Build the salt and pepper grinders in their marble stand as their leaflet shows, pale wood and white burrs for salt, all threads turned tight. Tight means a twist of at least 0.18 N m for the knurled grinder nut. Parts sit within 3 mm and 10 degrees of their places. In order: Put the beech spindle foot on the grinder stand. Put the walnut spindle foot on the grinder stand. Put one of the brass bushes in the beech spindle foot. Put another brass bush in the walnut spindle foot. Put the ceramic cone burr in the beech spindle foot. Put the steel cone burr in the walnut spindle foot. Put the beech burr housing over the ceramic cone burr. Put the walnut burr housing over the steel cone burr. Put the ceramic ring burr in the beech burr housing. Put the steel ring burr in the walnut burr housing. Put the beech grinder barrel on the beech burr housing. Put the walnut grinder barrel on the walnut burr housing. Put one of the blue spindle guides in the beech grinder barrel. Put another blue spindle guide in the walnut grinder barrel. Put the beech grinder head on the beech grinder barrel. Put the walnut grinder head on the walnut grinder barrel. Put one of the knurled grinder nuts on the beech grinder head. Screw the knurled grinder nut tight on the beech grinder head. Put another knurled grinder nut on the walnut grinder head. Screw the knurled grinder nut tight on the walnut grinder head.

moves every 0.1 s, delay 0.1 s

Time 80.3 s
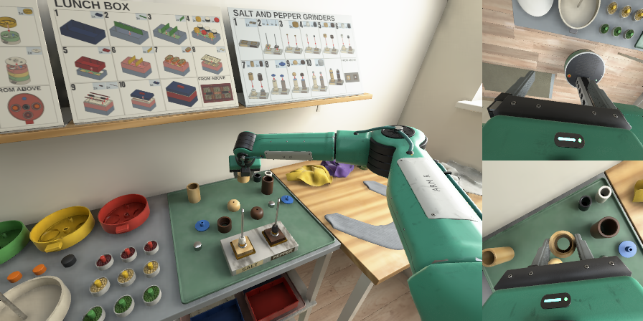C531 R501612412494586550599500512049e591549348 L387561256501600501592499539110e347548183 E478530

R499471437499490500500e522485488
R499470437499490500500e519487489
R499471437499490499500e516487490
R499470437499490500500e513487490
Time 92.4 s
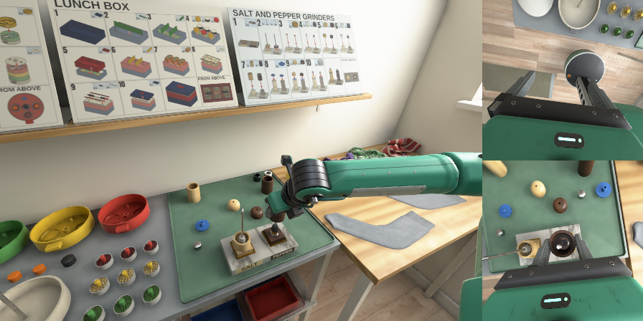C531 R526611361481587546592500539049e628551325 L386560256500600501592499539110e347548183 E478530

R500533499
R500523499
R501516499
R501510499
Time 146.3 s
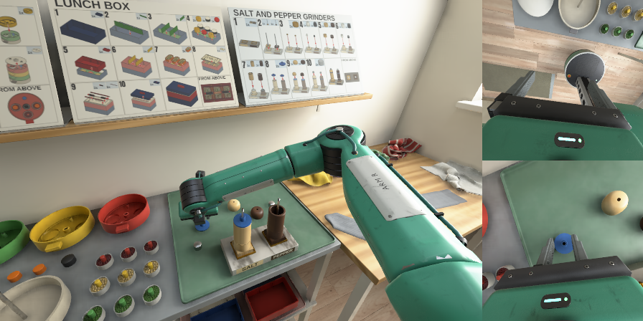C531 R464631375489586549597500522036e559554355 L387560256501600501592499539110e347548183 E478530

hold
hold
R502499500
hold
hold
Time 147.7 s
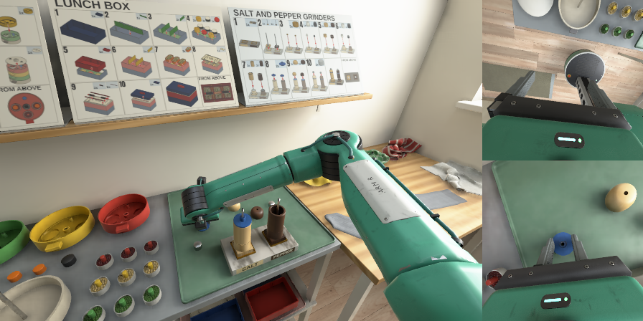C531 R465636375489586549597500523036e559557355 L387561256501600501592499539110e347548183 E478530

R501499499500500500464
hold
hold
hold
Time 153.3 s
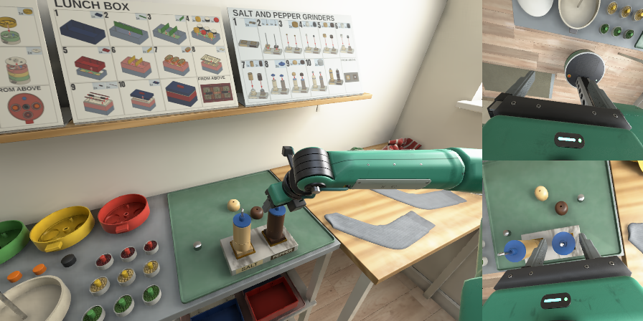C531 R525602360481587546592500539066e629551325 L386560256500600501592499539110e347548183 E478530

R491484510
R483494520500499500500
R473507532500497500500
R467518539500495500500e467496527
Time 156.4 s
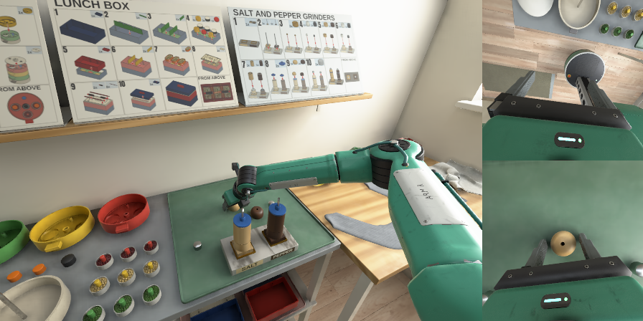C531 R490638399473587542584500554066e590560350 L387560256501600501592499539110e347548183 E478530

R501499500500500500460
R501499500500500500490
R501499499500500500490
R500499499500500500490
hold
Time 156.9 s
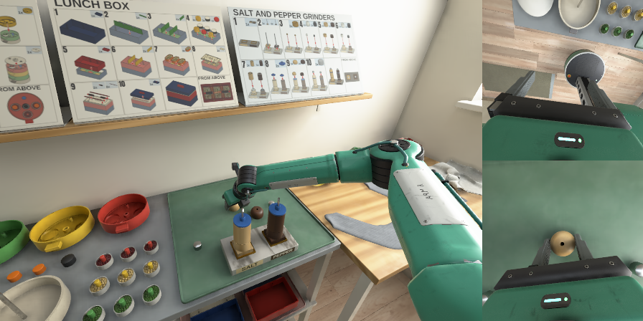C531 R491638399473587541584500554048e590560350 L387560256501600501592499539110e347548183 E478530

hold
R501499499
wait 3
R501487499
R501474498
R502461491
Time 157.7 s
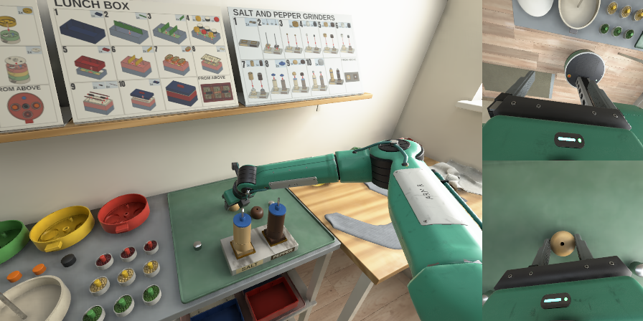C531 R490635399473587542584500554048e591558349 L387560256501600501592499539110e347548183 E478530

R504454481500501500500e511478494
R506449469500503500500e513474492
R508450459500505500500e513476491
R509452452500506500500e513478490
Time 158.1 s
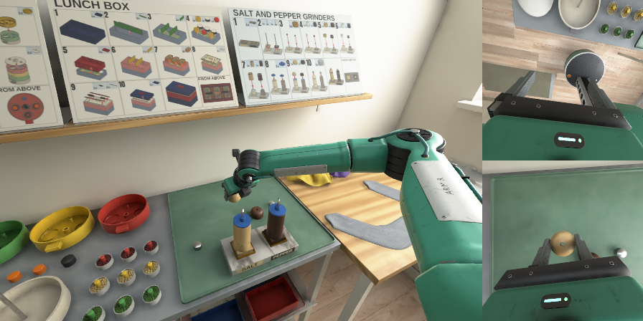C531 R492619392473587542585500553048e595551347 L387561256501600501592499539110e347548183 E478530

R509453450500507500500e511477490
R510454450500507499500e507477491
R510454450500507499500e506476491
R510456451499506500500e505475490
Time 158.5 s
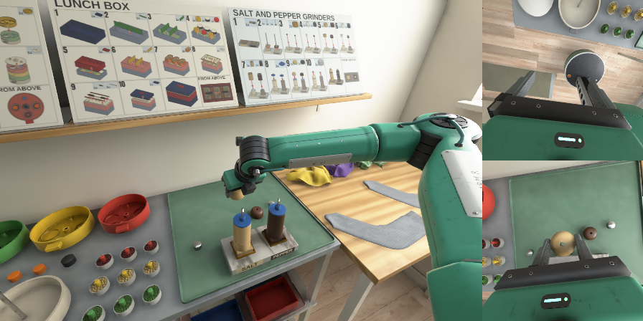C531 R496600373477586545589500545048e601542343 L387560256501600501592499539110e347548183 E478530

R509463453499504500500
R507478461
R506493470500501500500
R504506482
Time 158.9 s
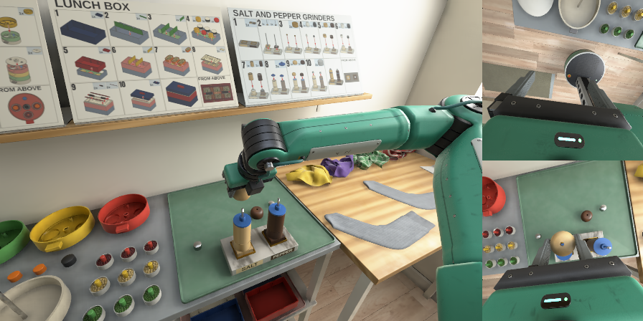C531 R500585355480586546592500540048e603533340 L386561256501600501592499539110e347548184 E478530

R502510491
R501510496
R501507498
hold
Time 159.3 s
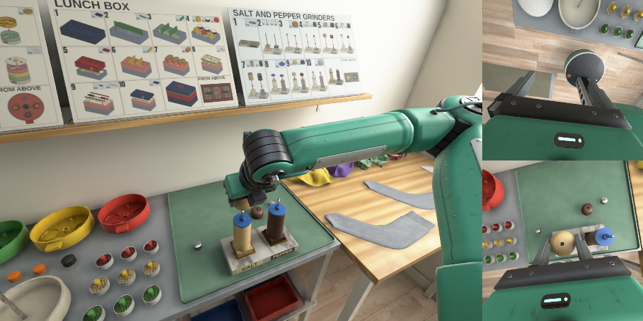C531 R500589350480586546592500539048e603534340 L386561256501600501592499539110e347548183 E478530

hold
hold
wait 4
R500502499
R500505498
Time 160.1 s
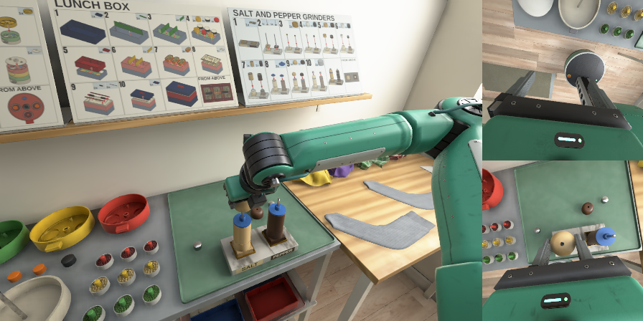C531 R500590350480586546592500539048e603535340 L386561256501600501592499539110e347548183 E478530

R500507498
R500507499
R501509499
R501510499e498503502
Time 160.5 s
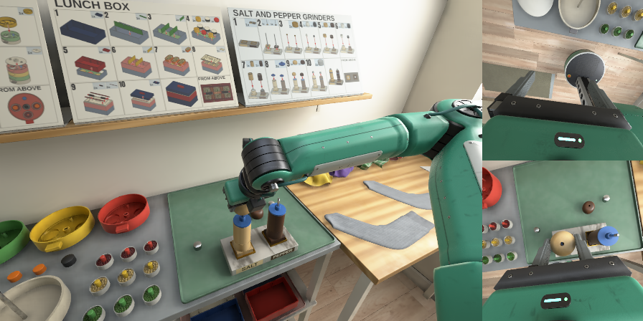C531 R500592349480586546592500539048e602536341 L386561256501600501592499539110e347548183 E478530

R501511499e498502502
R501511499500500500500
R501511499
R501511500
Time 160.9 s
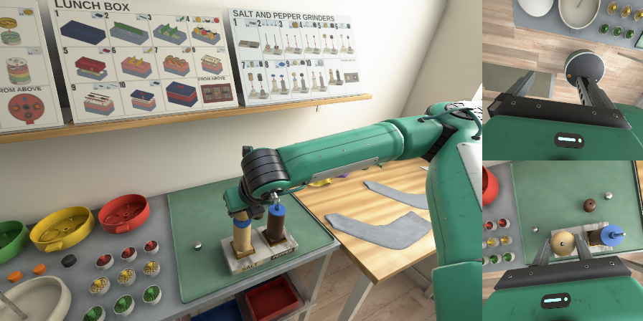C531 R500597349481587546592500539048e602537342 L386561256501600501592499539110e347548183 E478530

R501511499
R501509499
R501505499
hold
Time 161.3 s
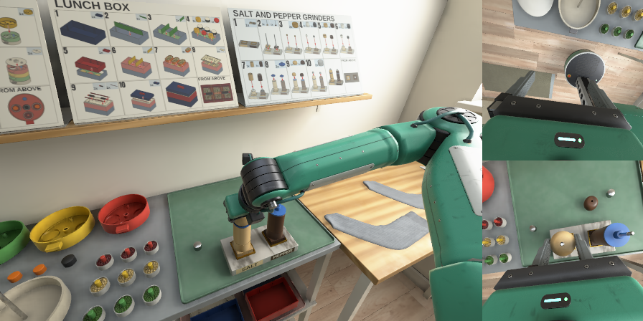C531 R500602349481587546592500539048e601540342 L386561256501600501592499539110e347548183 E478530

hold
hold
R501502499500500500518
hold
hold
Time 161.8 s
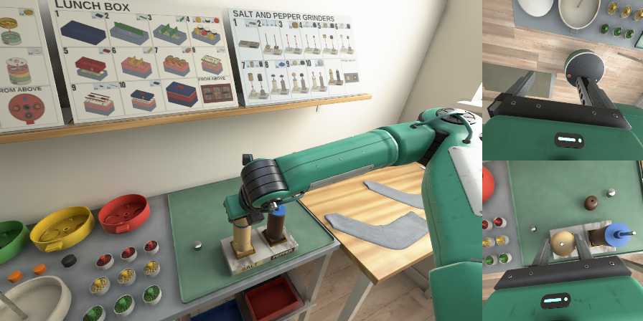C531 R500602349480586546592500539052e601540343 L386561256501600501592499539110e347548183 E478530

hold
hold
hold
R501489499
R501480500
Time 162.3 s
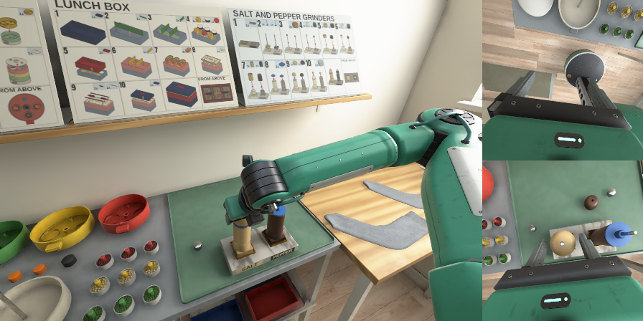C531 R500602349481586546592500539066e601540343 L386561256501600501592499539110e347548183 E478530

R502472504
R505471511500499500500e509489491
R509483524500495500500e518498489
R513499535500489500500
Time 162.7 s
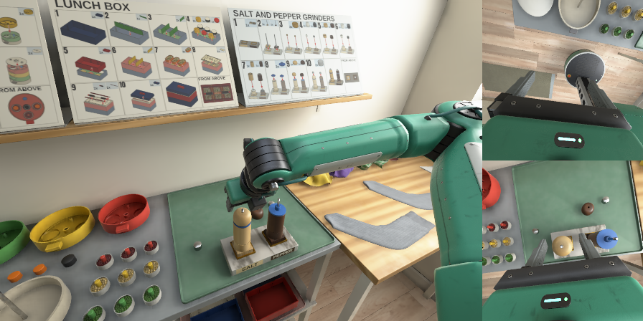C531 R501591352480586546591500540066e603536340 L387561256501600501592499539110e347548183 E478530

R515514541500479500500
R516522543500471500500
R516526541500466501500
R515528540500465501500
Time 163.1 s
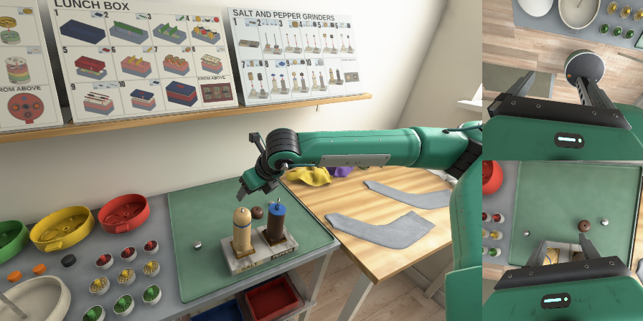C531 R506598369467587537574500567066e615544335 L386560256501600501592499539110e347548183 E478530

R514532538500465501500e509518496
R512537534500469500500e500517503
R510542526501478500500e494518507
R507545518501488500500e494519507
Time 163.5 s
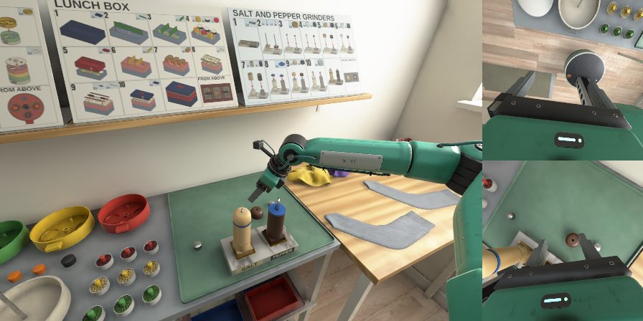C531 R511612385454587517536501593066e620553333 L386561256500600501592499539110e347548183 E478530

R505539509501495500500e495514505
R502529503e496510504
R501517500e498505502
R500509500
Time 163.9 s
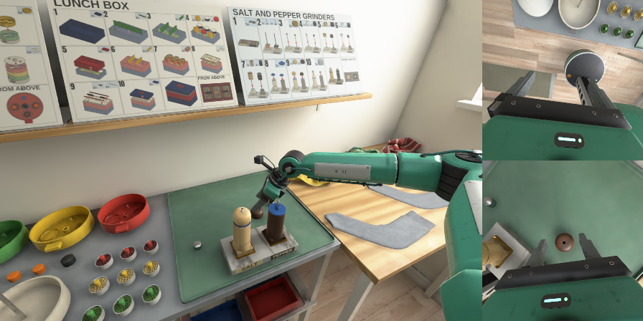C531 R513627389452587514529500596066e618559335 L386560256500600501592499539110e347548183 E478530

R501504500
hold
hold
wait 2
R500499499
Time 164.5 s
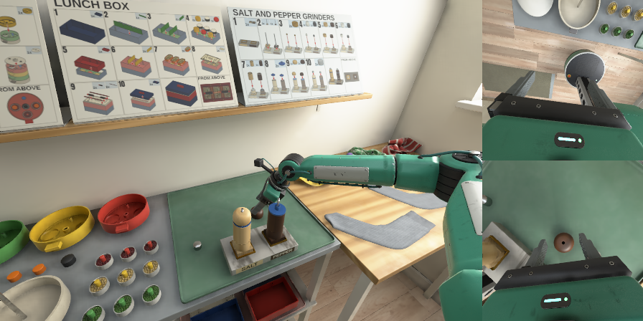C531 R513629389452587515529500596066e618560335 L386560256500600501592499539110e347548183 E478530

hold
R499499499
hold
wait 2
R500506498
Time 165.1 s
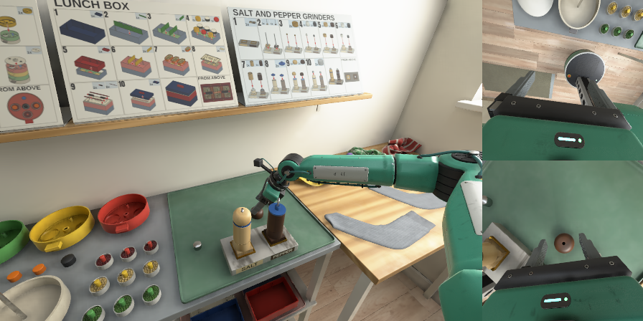C531 R512629389452587515529500596066e618560336 L386560256500600501592499539110e347548183 E478530

R500513498
R500518499
R500518499
R500515499
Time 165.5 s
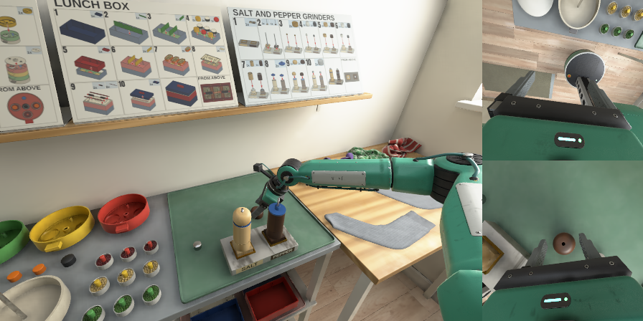C531 R512635389453587515529500596066e617561336 L386560256500600501592499539110e347548183 E478530

R501510499
R501505499
hold
hold
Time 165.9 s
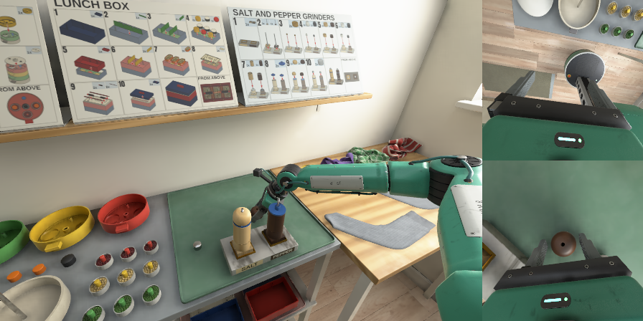C531 R512638389452587515529500596066e616563337 L386560256500600501592499539110e347548183 E478530

hold
R500499499500500500460
R500499499500500500460
R501499499500500500460
R501499500500500500490
R501499499500500500490
